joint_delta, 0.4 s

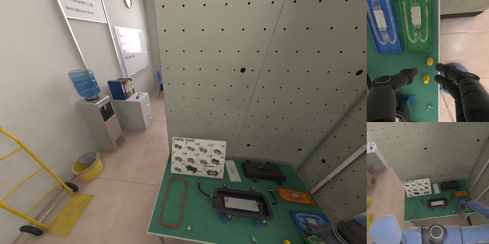R joints 67 94 -106 123 -51 -16 -62, 374 -580 93, 4 7 -100, -99 10 -4, 38, tips 0 -34 177, 15 27 178, -15 27 178. Torso joints 892. Base. Camera 140 2 926, 81 12 -57, 14 -99 -1

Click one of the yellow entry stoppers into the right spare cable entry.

R497508496493520518482490t500506500i500498500m500498500
